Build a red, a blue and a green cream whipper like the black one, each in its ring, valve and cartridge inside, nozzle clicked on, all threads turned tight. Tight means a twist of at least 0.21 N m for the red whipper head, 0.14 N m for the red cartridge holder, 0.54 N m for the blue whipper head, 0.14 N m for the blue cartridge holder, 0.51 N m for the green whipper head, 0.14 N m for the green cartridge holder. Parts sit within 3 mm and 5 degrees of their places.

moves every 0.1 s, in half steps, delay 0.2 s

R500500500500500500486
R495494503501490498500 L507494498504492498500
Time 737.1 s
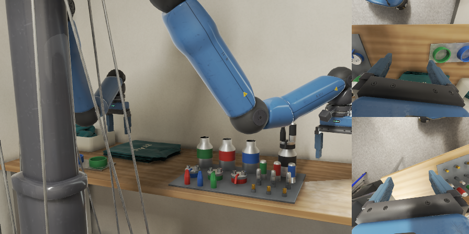C509 R613579507500600500421500561094e542538476 L433579632500600500421500561094e417545558

R485488511501476496500 L517486496512480495500
R469490521501458496500 L533486489515464495500
R452496530500442497500 L552490479512448492500
R438502541498422499500 L568496474506436490500
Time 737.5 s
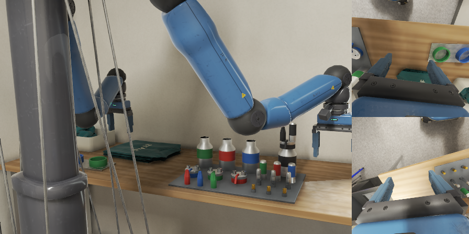C509 R610577510502600501411502545080e538540477 L437577631502600507412498548094e418547555

R426512552498406499500 L576500471501430490500
R419518557498398499500 L579504468495426490500
R416520557498396499500 L579508468493424486500
R416522557499394502500 L579508468486428483500
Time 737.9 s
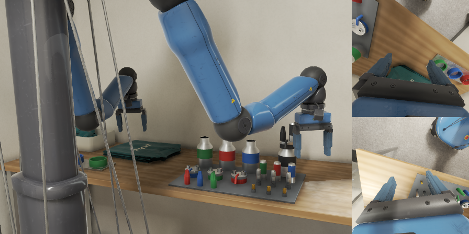C509 R594579521503600501402503480080e528544478 L453577625504599511400504498094e422548550

R417524555497394503500 L576508465473434479500
R417526555496396502500 L574508464464438474500
R419526554499396502500 L573508465463440470500
R419528554499396502500 L573508468462440467500
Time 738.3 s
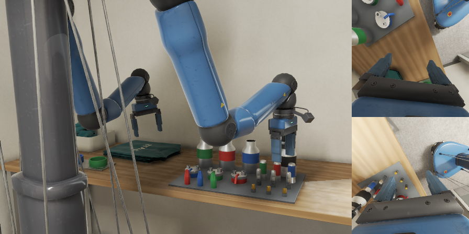C509 R576585534501600501447501415080e520547480 L470579617516599497416512447094e426547552

R419530554499396502500 L574508469464440466500
R419534554499396502500 L576508471466440465500
R421536551500396500500 L577508472469440465500
R433536543502408501500 L576508474475438465500
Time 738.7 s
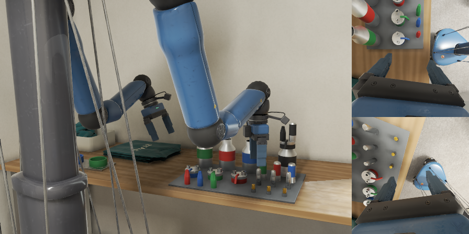C509 R558592546500600499524499403080e513548482 L487581610543589485451509413094e425547550

R450536533502424501500 L576510476482434463500
R469524521502452501500 L581512478489440458500
R488510508502480501500 L590514475495450451500
L597518471502468446500
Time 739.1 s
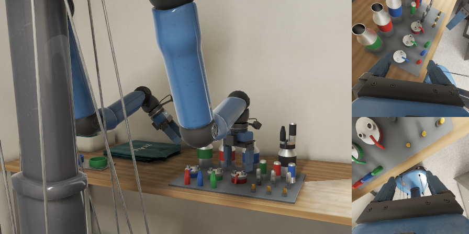C509 R547599554500600500572500431080e510548483 L504583604570572498496501400094e420551538

L600524465506486441500
L586530469508496446500
L558534479506498457500
L532528491504498471500
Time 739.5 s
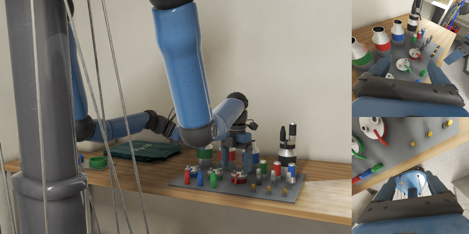C509 R547599554500600500573500432080e510548483 L525588596592538510511500401094e419552532

L511514499503498487500
hold
hold
hold
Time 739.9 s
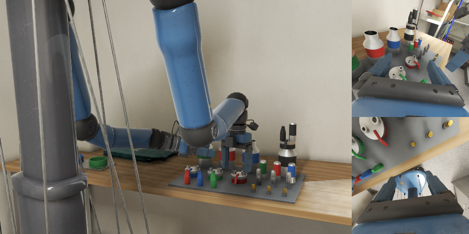C509 R547599554500600500573500432080e510548483 L529592595596526511512500401094e421552533

hold
B502501501
B507505504
B513511507
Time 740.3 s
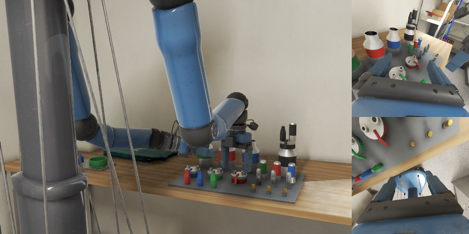C509 R547599554500600500573500432080e510548484 L529592595596526512512500401094e421552534

B520516511
B525520514
B529523516
B531525517
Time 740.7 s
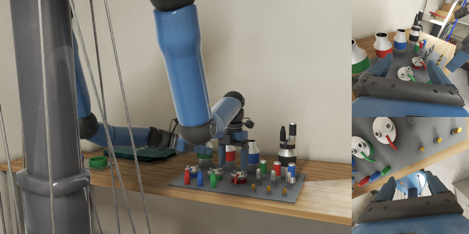C509 R544599567500600501575501434080e509548496 L525592608595526515515500401094e418552543

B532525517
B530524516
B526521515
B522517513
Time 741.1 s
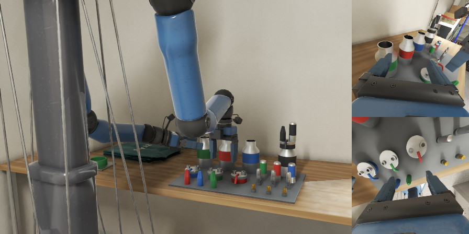C509 R538599591500600500579500438080e507548517 L518592631595526519520500402094e414552560

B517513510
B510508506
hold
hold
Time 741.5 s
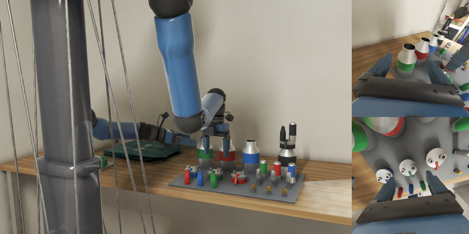C509 R534599604500600500581500441080e506548529 L512592643594526522523500403094e411552569

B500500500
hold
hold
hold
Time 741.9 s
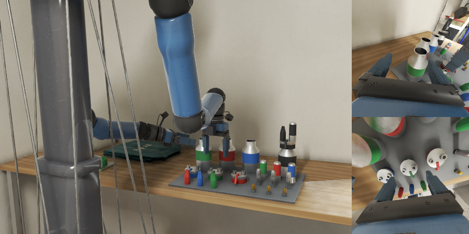C509 R534599603500600501581501441080e506548529 L512592642594526522523500403094e411552568

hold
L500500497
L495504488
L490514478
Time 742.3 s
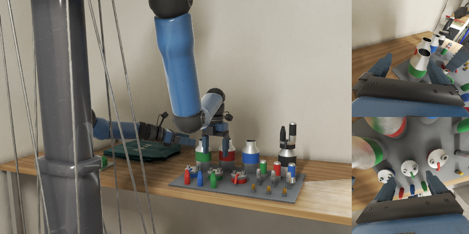C509 R534599604500600500581500441080e505548529 L512592643594526522523500403094e411552569

L495532469
L509550465
L535554475
L557548489
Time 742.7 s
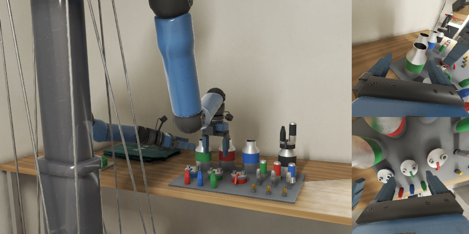C509 R534599604500600500581500441080e505548529 L512599636594526522523500403094e410552566

L560534502
L550520509
L537510509
L526506507
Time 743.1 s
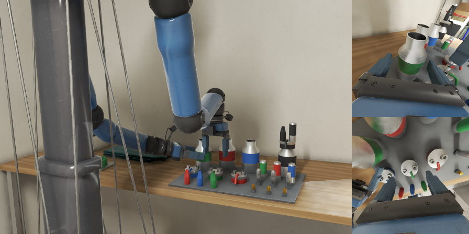C509 R534599604500600500581500441080e505548529 L524607636594526523523500403094e420549575

L513502503
hold
hold
hold
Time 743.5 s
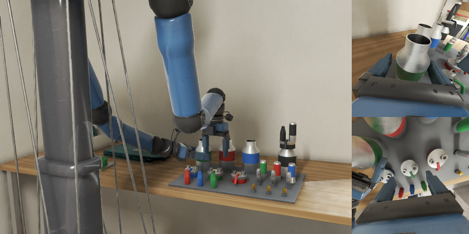C509 R534599604500600500581500441080e505548529 L527608637594526522523500403094e424548578

L500500500500498500466
hold
L498500499
hold
hold
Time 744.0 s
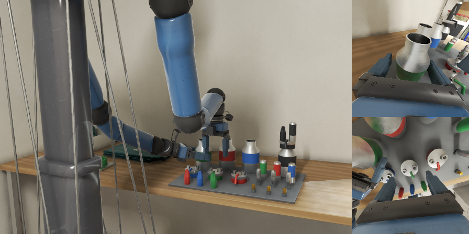C509 R534599604500600500581500441080e506548529 L527608637594526523524500403093e424548577

hold
L500498500
L502488501
L502476504
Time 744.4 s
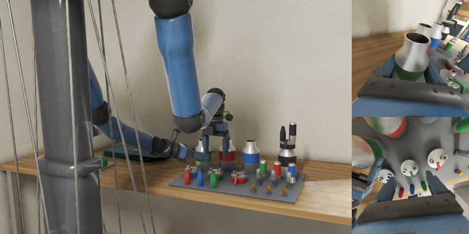C509 R534599604500600500581500441080e506548529 L527608637594526523524500403071e424548577

L506472521
L507476538
L510490546
L510508540
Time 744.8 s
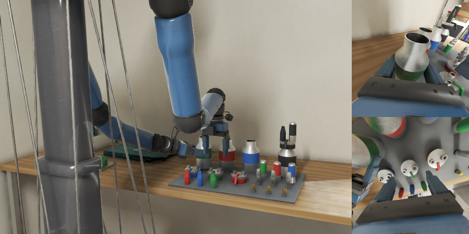C509 R534599604500600500581500441080e506548529 L528603641594526523524500403071e425547579

L508516528
L502518515
L500516506
L497512500
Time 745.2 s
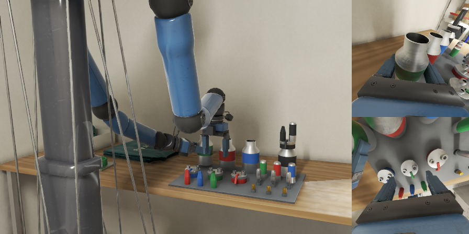C509 R534599604500600500581500441080e505548529 L530606648594526523524500403071e431542587

L498506499
hold
hold
hold
